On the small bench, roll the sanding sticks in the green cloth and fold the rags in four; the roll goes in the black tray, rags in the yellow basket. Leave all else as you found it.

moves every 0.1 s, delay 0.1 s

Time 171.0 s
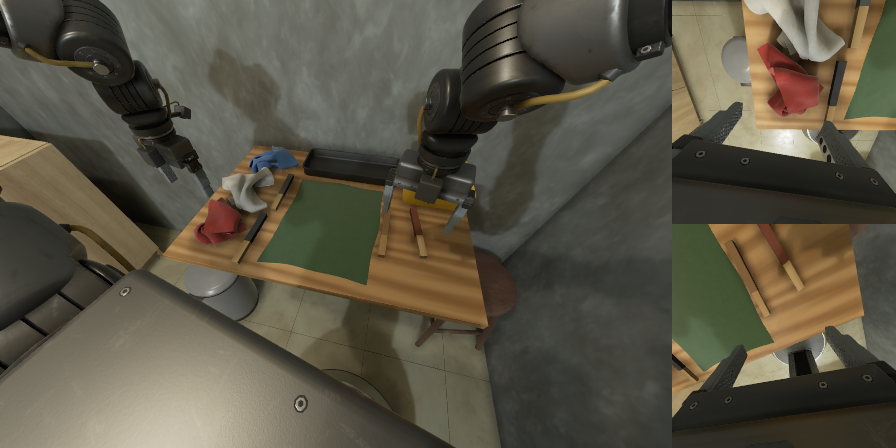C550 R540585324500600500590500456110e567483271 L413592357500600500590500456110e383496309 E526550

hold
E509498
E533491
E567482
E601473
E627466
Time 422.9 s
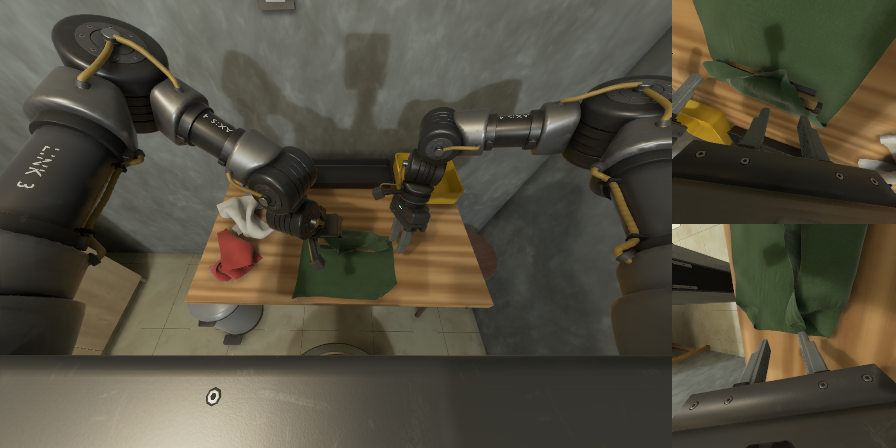C555 R541635326485592464482533592040e601547325 L497629333526589537404523513040e433534331 E500555

R501495492509493503500 L492497520485497509500
R501496492509494503500 L492505524484498508500
R500496493509494503500 L493512529484499508500
R500496493509494502500 L493517531485499508500
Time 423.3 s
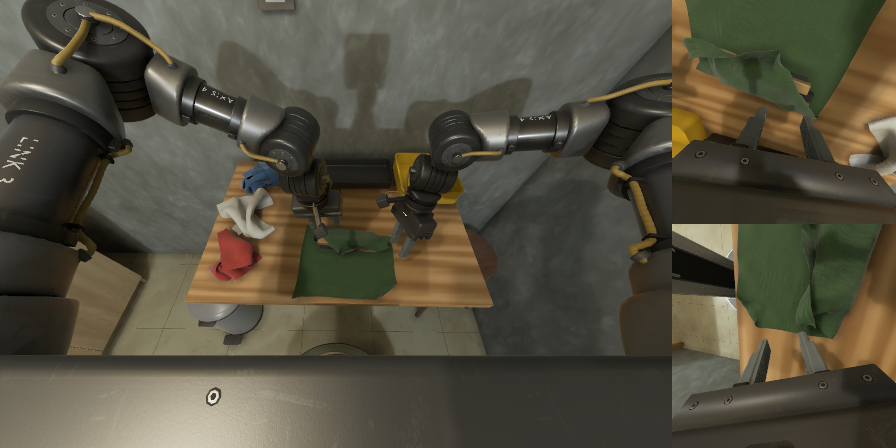C555 R542634323484596475472520594040e606545322 L494629342514597518401513506048e431530330 E500555

R501496493509493502500 L494518532485499508500
R501496492509493503500 L494517529487499507500
R501496492510494503500 L495515526489499506500
R501495492510494503500 L497510519492500505500
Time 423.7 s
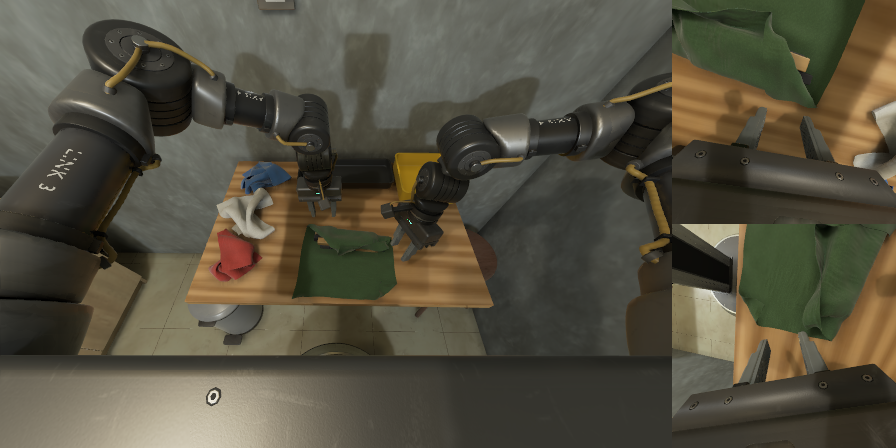C555 R542632320483598486463507593040e610544320 L491636354504600498400504503048e439536331 E500555

R500495492509494503500 L498506512495500503500
R500495493508494503500 L499502506
R499496494507495502500
R499497496506496501500
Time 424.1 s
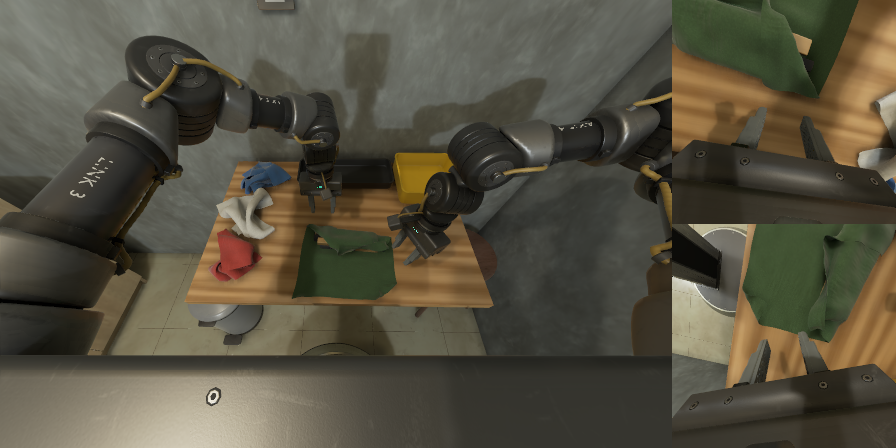C555 R542630317480598497456494590040e613543318 L491638359500600492400501503048e447540331 E500555

R500499497e500496500
R501500499501499500500
hold
hold
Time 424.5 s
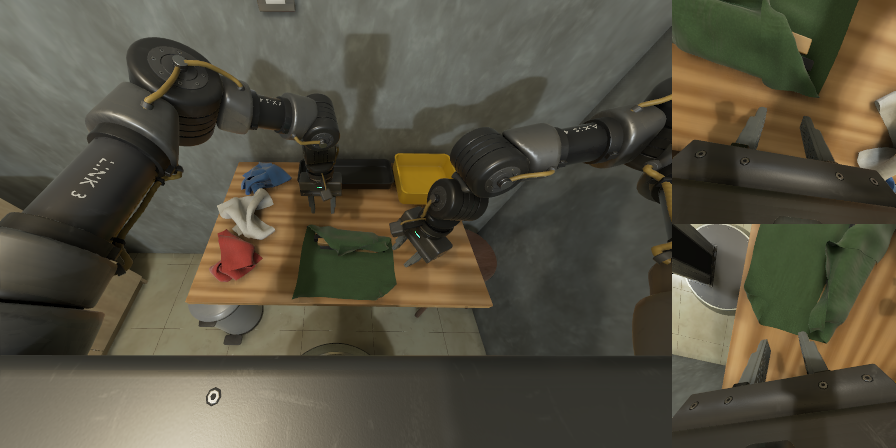C555 R542631316479598500453490588040e614543318 L491639359500600492400501503048e447540331 E500555

hold
R499500502499501500460 L501501498500500500497
R497501506498501500500 L503503497500501500497
R495502511496502499500 L506506494
R494502516493503498500 L507507493500502500500
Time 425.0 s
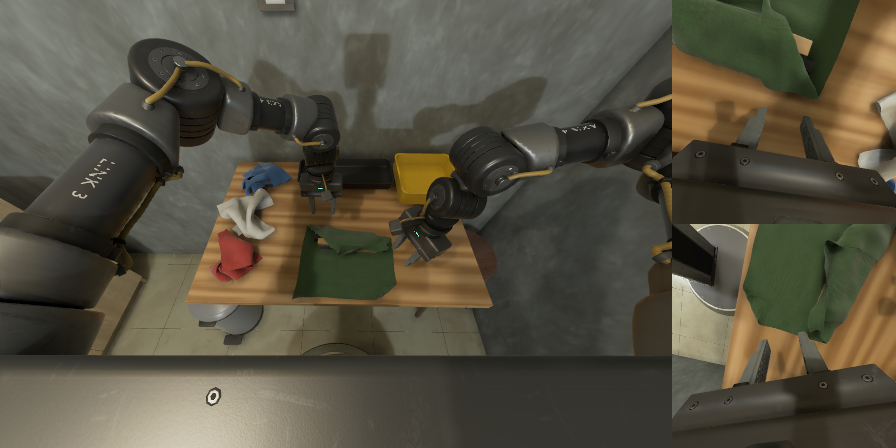C555 R541631318479598499454492588031e613543319 L492640358500600492400501503045e447541331 E500555

R493503519492504497500 L508508492500502500500
R492503520492505497500 L508508492501503500500
R492503520492505498500 L509508492
R492503521492505498500 L509508492501502500500
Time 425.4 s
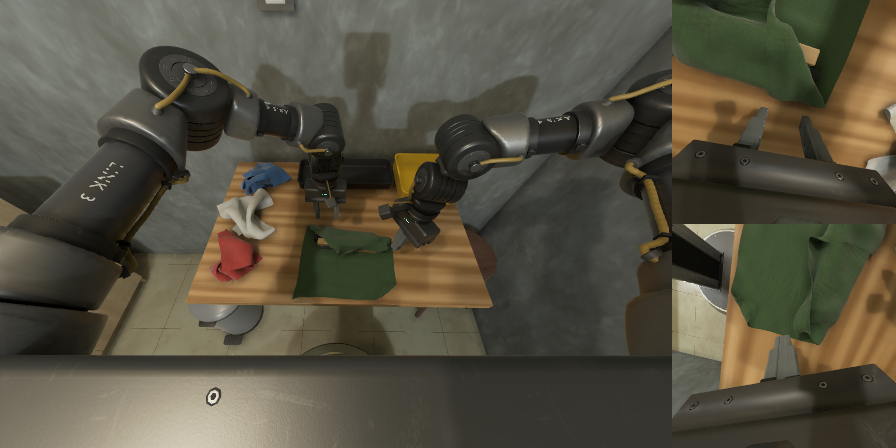C555 R539632325483598489459503591000e606544322 L495643355500600493400500506045e450543331 E500555

R492503520492505498500 L508508493500502500500
R492504520492505497500 L506510493500502500500
R493506519492504497500 L503511495
R492510517494503498500 L502512496500501499500
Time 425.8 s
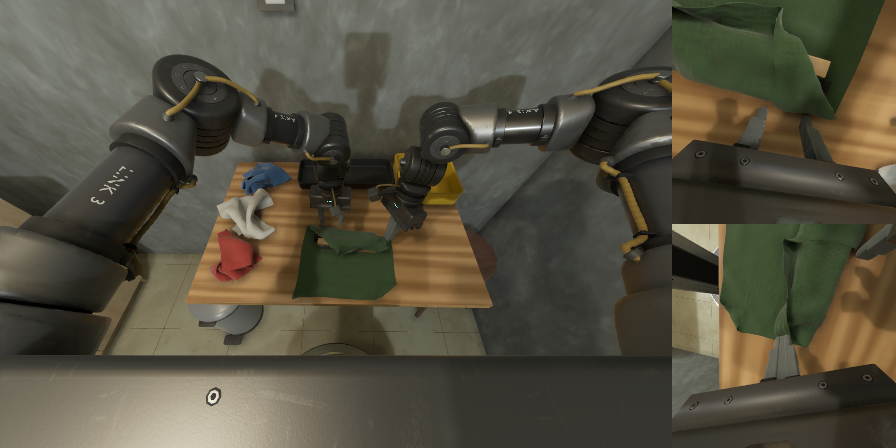C555 R536633332484597480465513593000e600544325 L497646353500600493400500508045e451545331 E500555

R493516513497502499500 L501510497
R494519507 L500508498
R496517498 L500506499
R497512489500500500500 L500504499
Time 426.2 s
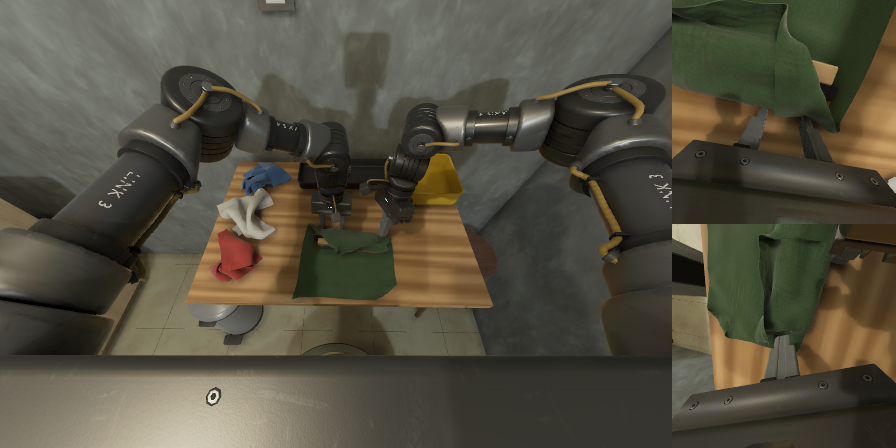C555 R533639337485596475468520593000e593548327 L498650351500600493400501509045e452548331 E500555

R499506482e505502499 L500502499
R500502477 L500501499500500500491
R501501476
R501502476 L501501499500500500490
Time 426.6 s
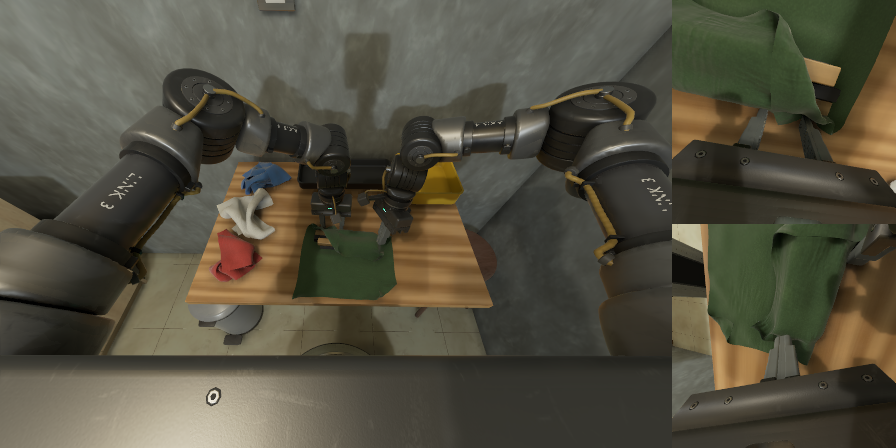C555 R533642330486596475468520593000e595550327 L498651351500600493400501509045e452548331 E500555

R502504476
R503503477501501500500 L501501500500500500490
R504498479503503501500 L501501500500500500490
R504492482505504501500 L501500500500500500490
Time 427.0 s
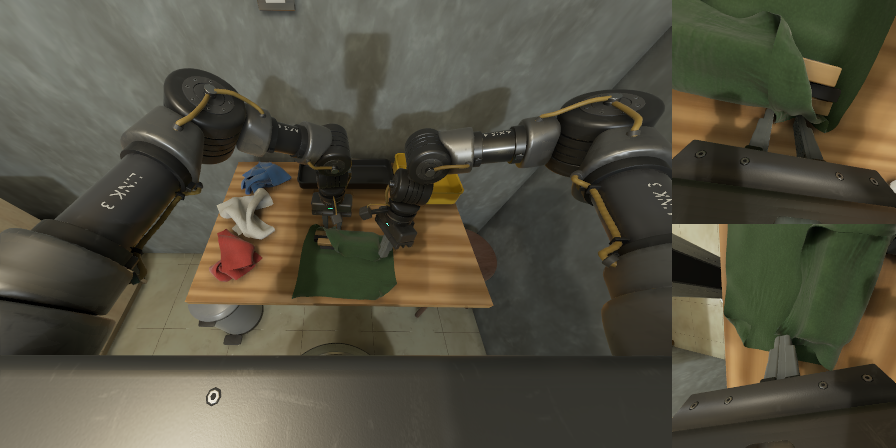C555 R533643321485596476469518593000e600552325 L498651351500600493400500509025e452548331 E500555

R504487483507505502500 L502500499500500500490
R504485485508506501500 L501501500500500500492
R504484485508507502500 L501501500500500500492
R504484486508507502500 L501500500500500499492
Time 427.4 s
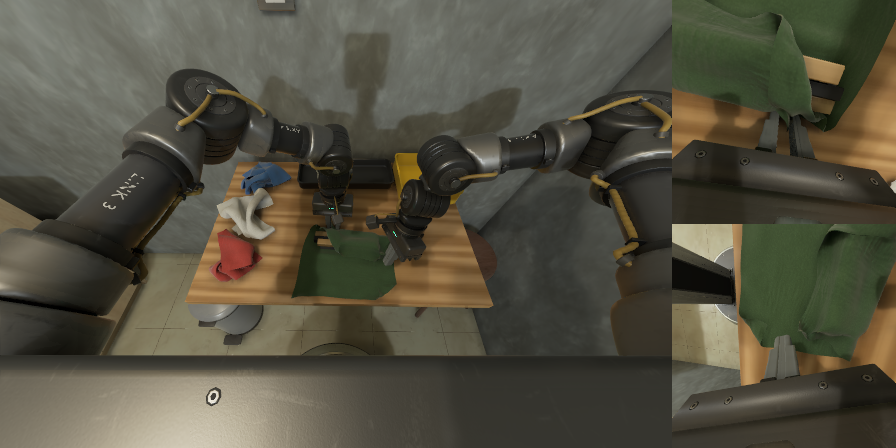C555 R535638315482598487476508597000e606549323 L499651351499600493400500509012e453548331 E500555

R504486487507506501500 L501500499500500499495
R504487489507505501500
R502491492505504501500
R501494494
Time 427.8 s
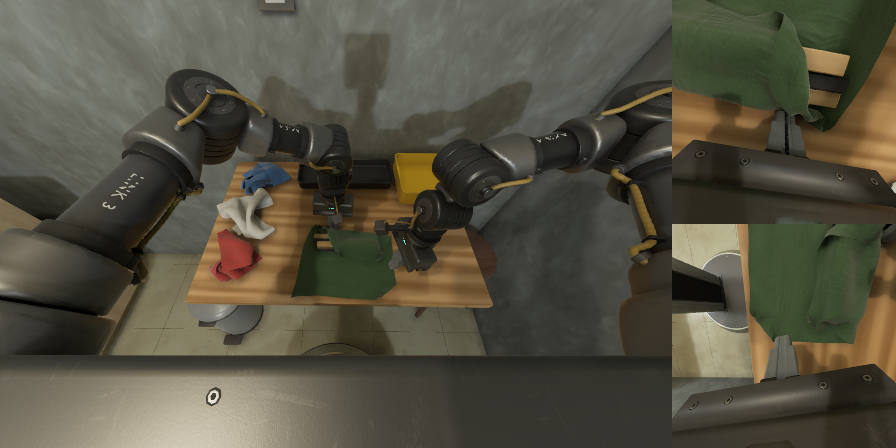C555 R537632310479598499484498599000e608546321 L499651351500600493400501509002e452548331 E500555

R501497497501501500500
hold
R500500500
hold
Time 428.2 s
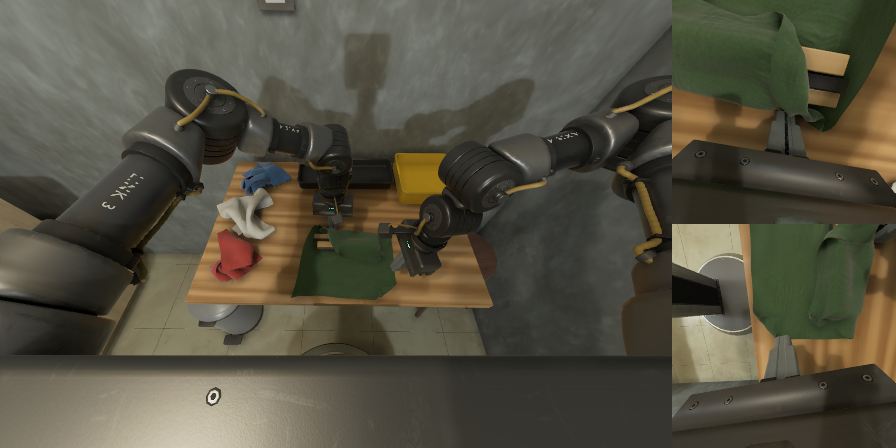C555 R537631309479598501486496599000e608545321 L499651351500600493400501509002e452548331 E500555

hold
L499498501500499500500
L497494501500497501500
L494488500499493501500
L492484498498490500500
L490485497497486500500
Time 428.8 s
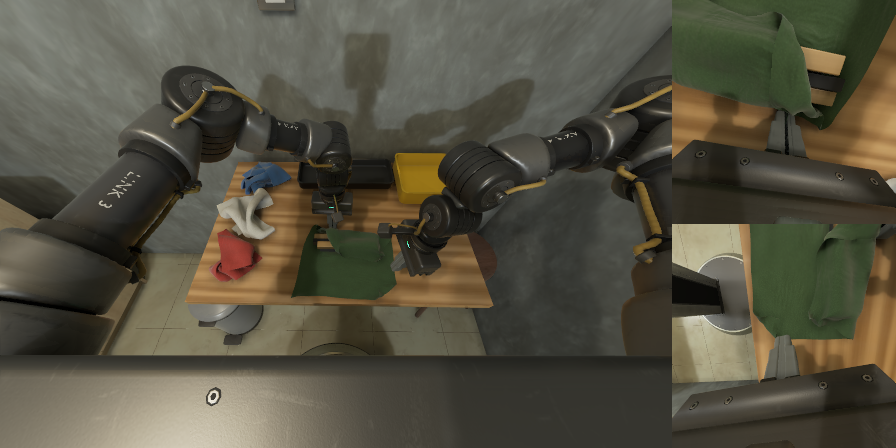C555 R537631309479598501485496599000e608545321 L498649351500600492400500505002e451547331 E500555

L488488496497484500500e482492502
L487491495497482500500
L487492494497482500500
L487493493497482500500
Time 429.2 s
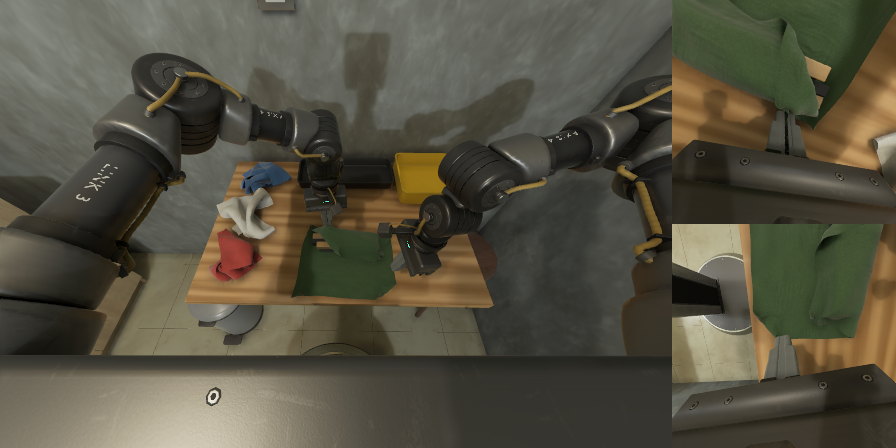C555 R537631309479598501485496599000e608545321 L493643350502599489401500484002e444544332 E500555

L488494493497483500500
L489495493496483501500
L490495492495483501500
L491496490495483501500
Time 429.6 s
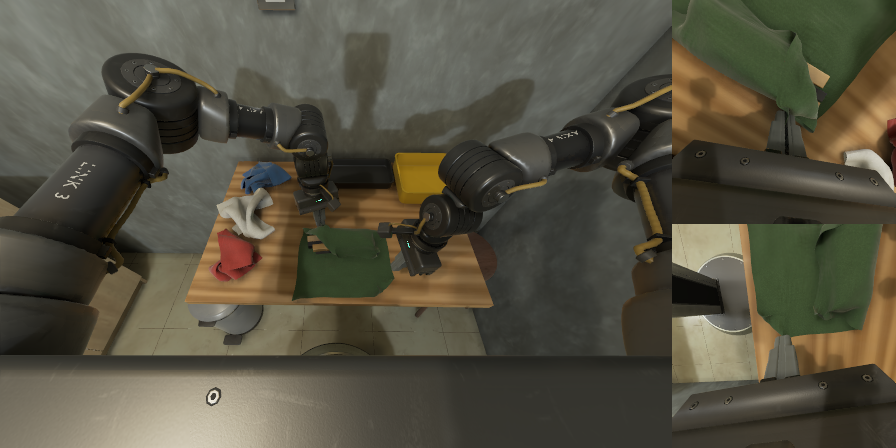C555 R537631309479598501485496599000e608545321 L489641347505599486408499461002e436544332 E500555

L491497490495482501500
L492498489495483501500
L491498490494483502500
L492498490495485502500
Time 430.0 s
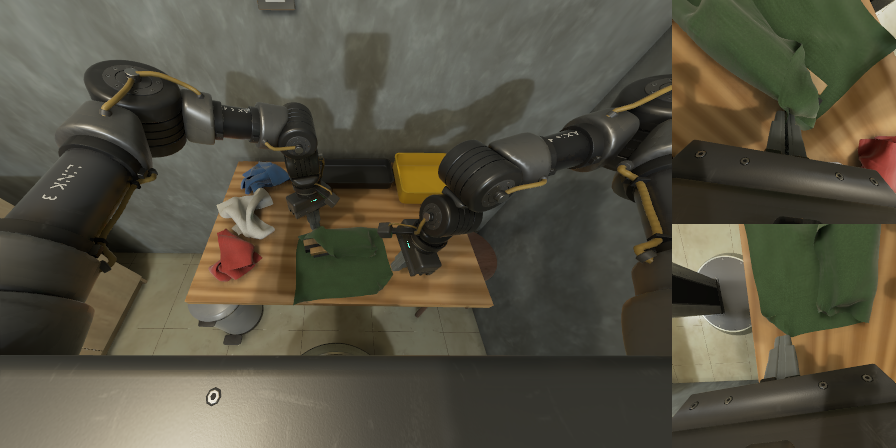C555 R537631309479598501485496599000e608545321 L485640343508598481420494440002e430546332 E500555

R500500500 L494499492496486501500
L496499494497490501500
L497499496497494500500
hold
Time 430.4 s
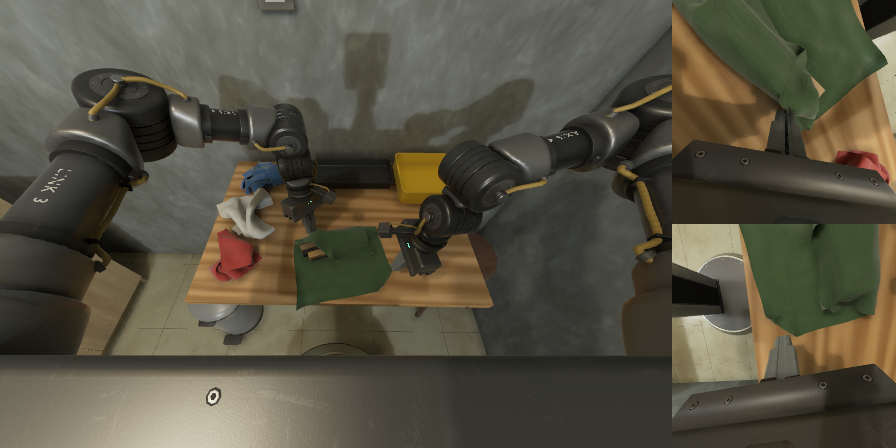C555 R537631309479598501485496599000e608545321 L483639340510597477433489427002e425548332 E500555

L500500499500499500500
L500500500
hold
hold
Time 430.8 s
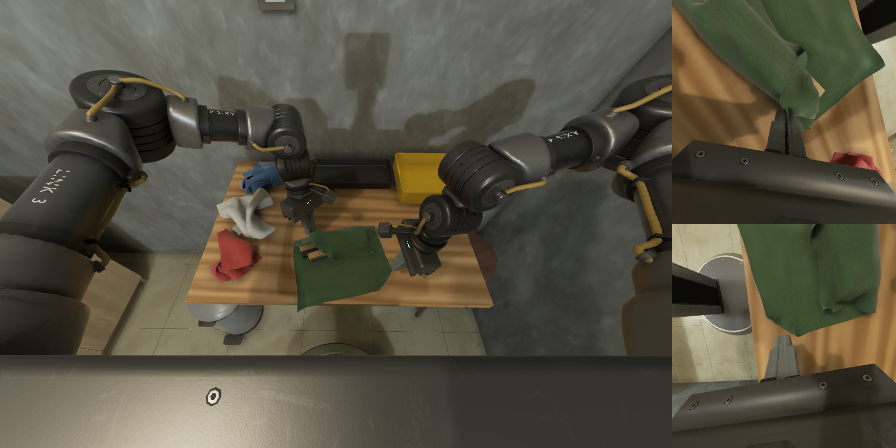C555 R537631309479598501485496599000e608545321 L482639339510597476434488426002e424548332 E500555

L500500500500500500528
hold
hold
hold
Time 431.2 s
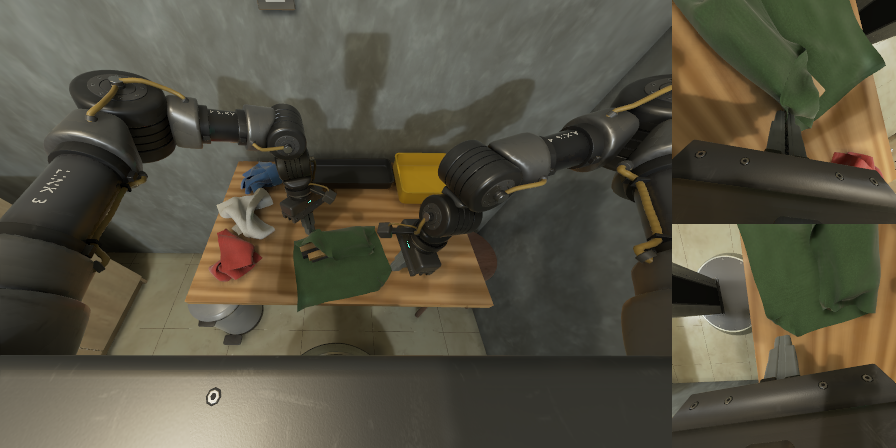C555 R537631309479598501485496599000e608545321 L482639339510597476434488426015e424548332 E500555

hold
hold
hold
hold
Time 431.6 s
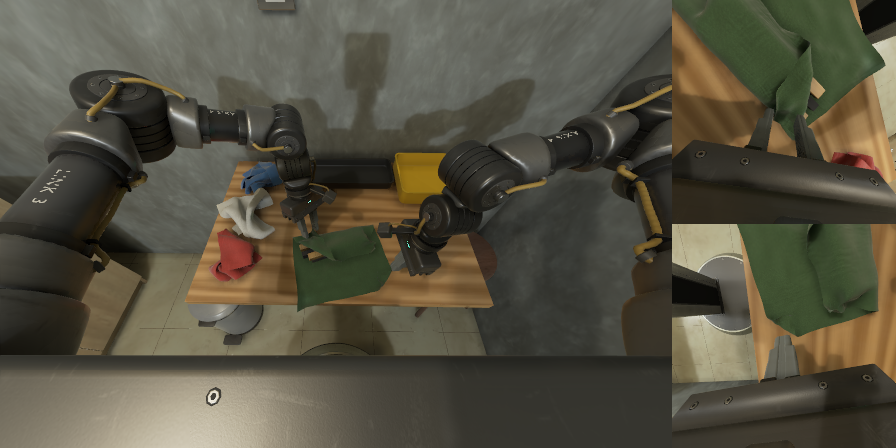C555 R537631309479598501485496599000e608545321 L482639339510597476434488426030e424548332 E500555

L499499500
L498498502500499500500
L497495505500497500500
L496493508499496499500
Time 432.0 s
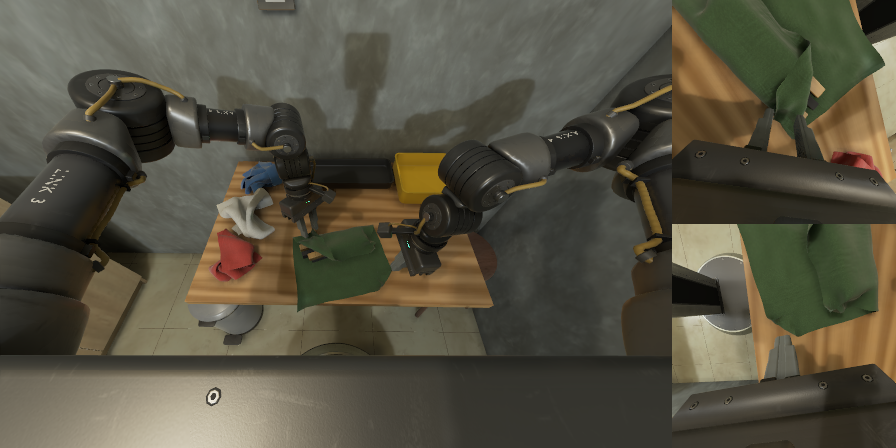C555 R537631309479598501485496599000e608545321 L482638340510597476435488425030e424548332 E500555

L495491509499495499500
L494492509499495499500
L496493507500496500500
L497495505500497500500
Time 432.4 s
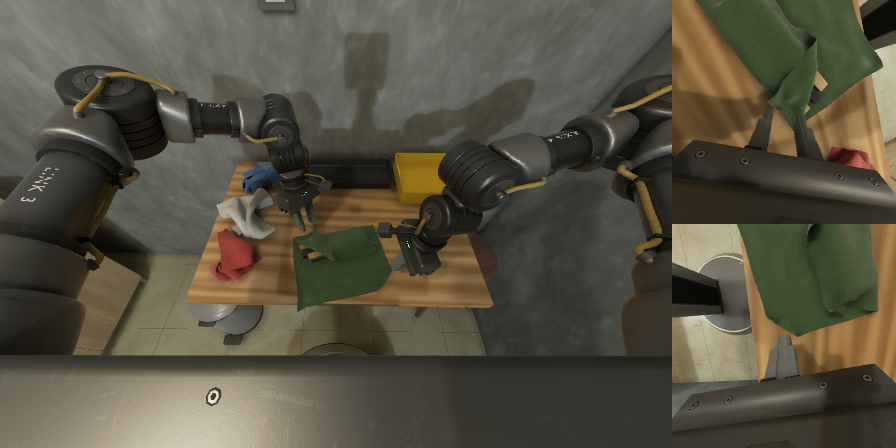C555 R537631309479598501485496599000e608545321 L480635343513596476440488421030e422547331 E500555

L499497503
hold
hold
hold
L501501501499500500470
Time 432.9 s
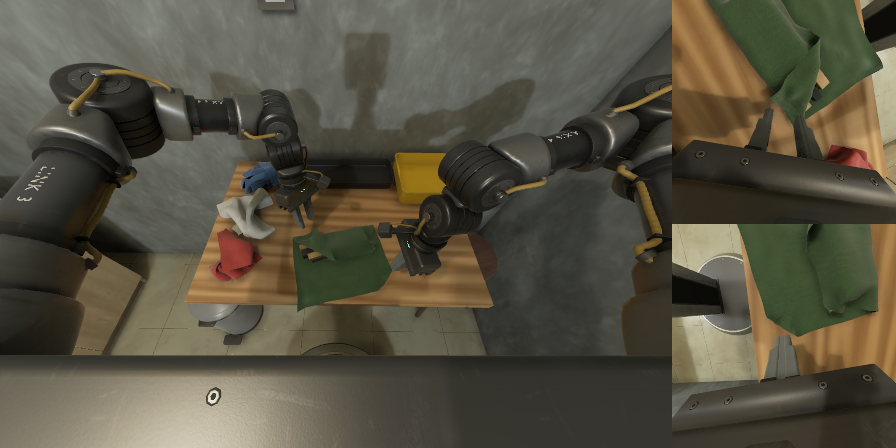C555 R537631309479598501485496599000e608545321 L480634345513596476441488420030e421546331 E500555

L503502504498499501500
L507504508497498503500
L510506511496497504500
L512507513495497505500
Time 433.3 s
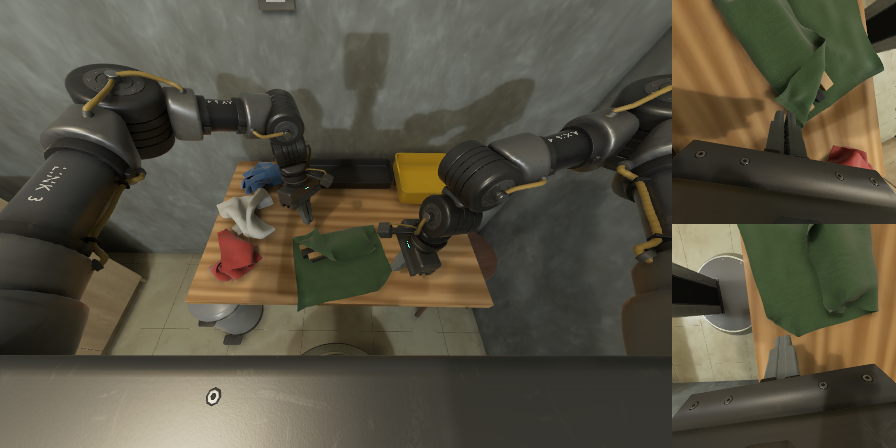C555 R537631309479598501485496599000e608545321 L481635347512596473443484419000e425546332 E500555

L512508513494497505500
L512511511495498504500
L510514508497498503500
L508518503
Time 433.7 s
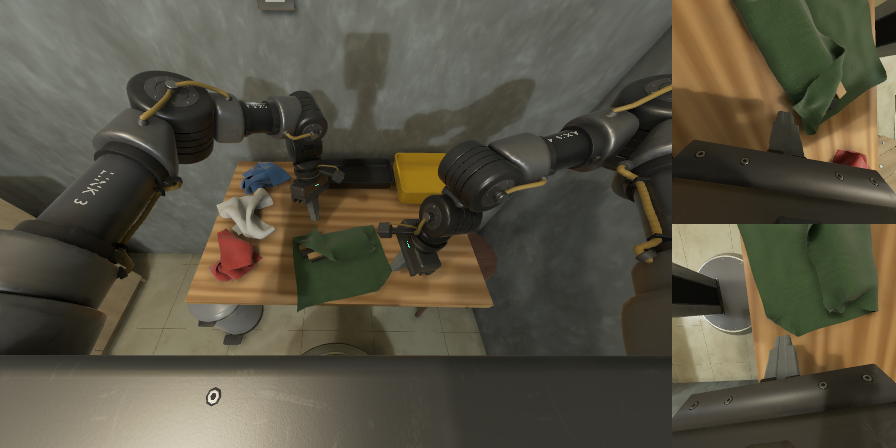C555 R537631309479598501485496599000e608545321 L486640352507594466448475419000e443550332 E500555

L505519498
L500514491500500500500
L495506486
L492499482e476495502
